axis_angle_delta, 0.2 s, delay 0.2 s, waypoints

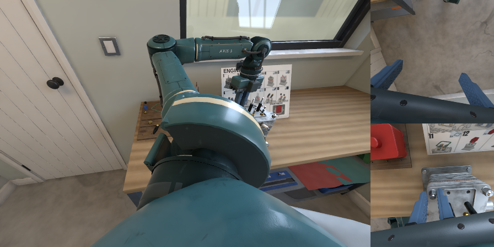R -79 -584 176, 0 -1 -100, -85 -53 1, 19. L 488 53 224, 0 0 -100, 0 100 0, 110. Base. Head -77 40. Camera 48 -83 455, 17 -75 -64, -98 -22 0

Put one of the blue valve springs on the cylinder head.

right position: 3.9 -0.5 2.5; rotation: -0.23 -0.11 0.97 0.1; gripper: 3.3
left position: 0.0 0.0 0.1
base: 0.0 0.0 0.0
head: 0.2 0.0
